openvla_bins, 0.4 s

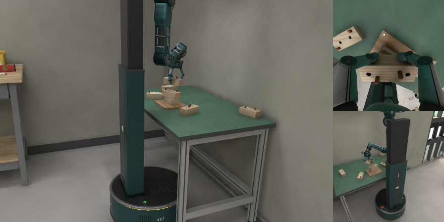R 57 -217 2136, -3 96 29, 46 27 -85, 60, tips 0 -34 150, 28 16 150, -43 25 152. Base. Camera 598, 3 -95 -30

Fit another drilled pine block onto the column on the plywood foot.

118 143 104 128 107 122 79 128 128 128 128 128 128 128 128 128 128 128 128
